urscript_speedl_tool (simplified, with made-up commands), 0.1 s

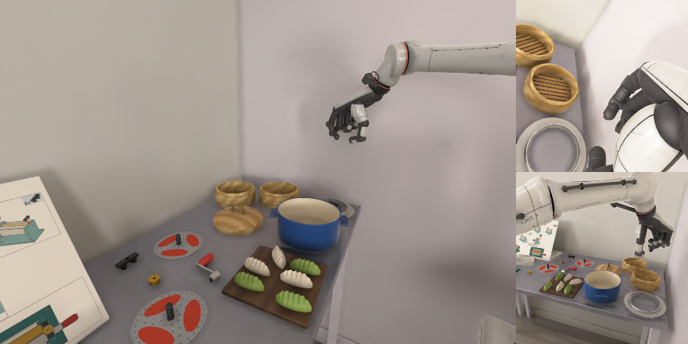R 303 142 834, -3 100 5, -51 -6 86, 27, tips 23 33 154, 23 100 156, 9 62 105, -14 57 94, -31 56 85. Base. Camera 428, 0 29 96, 100 0 0

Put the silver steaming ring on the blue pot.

speedl(in_tool([-0.002, -0.006, 0.092, 0.00, 0.00, 0.00]), a=5)
rq_move(205)
set_thumb([0.000, 0.000, 0.000])
set_index([0.000, 0.000, 0.000])
set_middle([0.000, 0.000, 0.000])
set_ring([0.000, 0.000, 0.000])
set_little([0.000, 0.000, 0.000])
set_base([0.000, 0.000, 0.00])
